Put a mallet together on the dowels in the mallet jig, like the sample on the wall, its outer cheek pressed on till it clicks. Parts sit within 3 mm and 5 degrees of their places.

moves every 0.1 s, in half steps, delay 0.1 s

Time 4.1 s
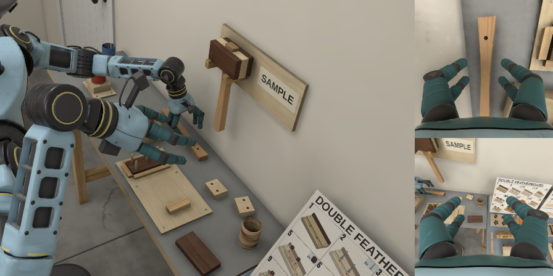C539 R497622394572554543558487420075t519454631i519545631m481545631r481455631e444653326 L508722529531595495417525450056t519536631i519464631m481464631r481536631e417682549

hold
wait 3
R495498502 L496498500
hold
hold
R496498500 L497498501
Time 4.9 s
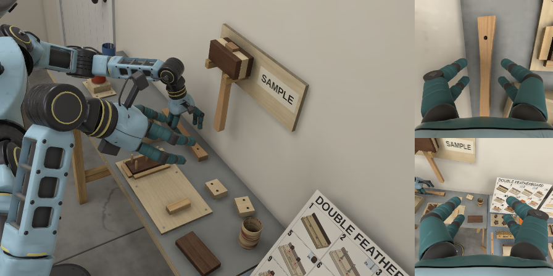C539 R496622394572554543558487420075t519454631i519545631m481545631r481455631e444652326 L508722529531595495417525450056t519536631i519464631m481464631r481536631e416682550

hold
hold
L501518503495500507500t500495500i500505500m500505500r500495500
L503538503492500514500
L505548504489500517500t500495500i500505500m500505500r500495500
L503546503488500519500i500504500m500504500r500496500
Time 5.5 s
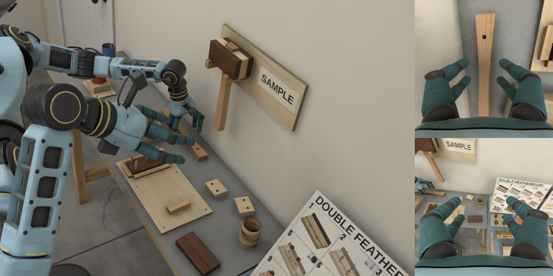C539 R496622394572554543558487420075t519454631i519545631m481545631r481455631e444652326 L508727530526596491416518449047t519532631i519468631m481468631r481532631e419682548

L501538503490500519500t500490498i500516497m500516497r500484497
L497530501490500518500t500496499i500506499m500506499r500494499
L497524501490500518500t500490498i500514497m500514497r500486497
L497520501491500516500t500504501i500494501m500494501r500506501
L497514501493500510500t500504501m500492501
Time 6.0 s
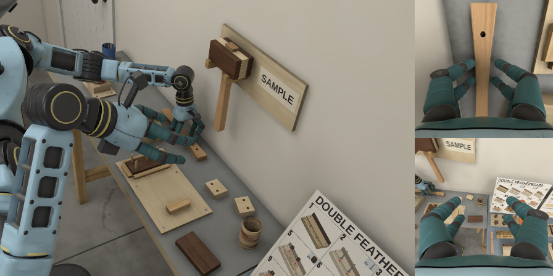C539 R496622394572554543558487420075t519454631i519545631m481545631r481455631e444652326 L508734530513598484414503448027t519523630i519480629m481479629r481520629e424681543

Li500490502
Li500495501m500495501r500505501
Lm500499500
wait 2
L493500497500504500500
L489500495500506500500
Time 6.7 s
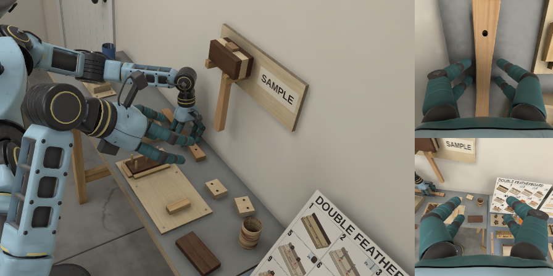C539 R496622394572554543558487420075t519454631i519545631m481545631r481455631e444652326 L508735530511598482414500448042t519529631i519471631m481471631r481528631e425681543

L489500495500506500500r500501500
hold
hold
Lr500502500
hold
hold
